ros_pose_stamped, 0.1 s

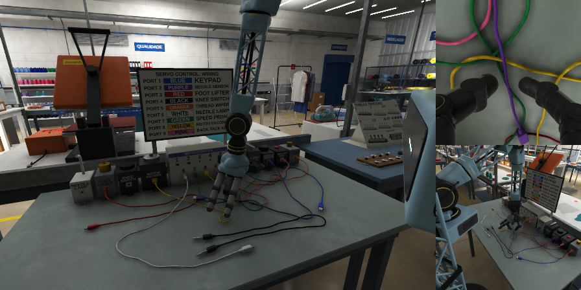R 603 -153 35, 9 2 -100, -27 96 0, 23, tips 0 -24 176, 30 124 157, 0 22 178, -30 124 157. Camera 196 412 451, 61 -73 -30, -77 -64 -1
pose: {position: {x: 0.6026, y: -0.1532, z: 0.0347}, orientation: {x: -0.137, y: 0.989, z: 0.006, w: 0.045}}
gripper: {position: 0.0235}
thumb: {thumb_x: 0.0000, thumb_y: -0.0243, thumb_z: 0.1759}
index: {index_x: 0.0303, index_y: 0.1242, index_z: 0.1572}
middle: {middle_x: 0.0000, middle_y: 0.0225, middle_z: 0.1782}
ring: {ring_x: -0.0303, ring_y: 0.1243, ring_z: 0.1571}

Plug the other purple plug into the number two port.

pose: {position: {x: 0.6061, y: -0.1510, z: 0.0645}, orientation: {x: -0.155, y: 0.987, z: 0.006, w: 0.045}}
gripper: {position: 0.0233}
thumb: {thumb_x: 0.0000, thumb_y: -0.0246, thumb_z: 0.1763}
index: {index_x: 0.0303, index_y: 0.1243, index_z: 0.1578}
middle: {middle_x: 0.0000, middle_y: 0.0223, middle_z: 0.1784}
ring: {ring_x: -0.0303, ring_y: 0.1247, ring_z: 0.1568}
